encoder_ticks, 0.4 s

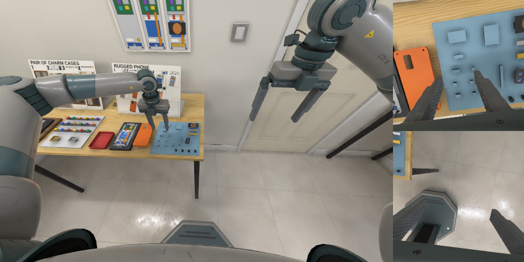R joints 91 46 -59 123 -71 115 -98, 467 -235 1088, 0 0 -100, 0 -100 0, 128. L joints 90 42 -96 105 -92 84 -117, 596 218 875, 0 1 -100, 0 -100 -1, 62. Torso joints 658. Base. Camera 134 4 1381, 66 3 -75, 5 -100 0
3083,2570,1371,3449,1238,3359,929,128,3077,2522,950,3240,1005,3007,717,62,658,0,0,2048

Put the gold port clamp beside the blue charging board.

3086,2569,1373,3447,1241,3360,930,128,3067,2359,948,3164,1004,2996,804,62,655,0,0,2048
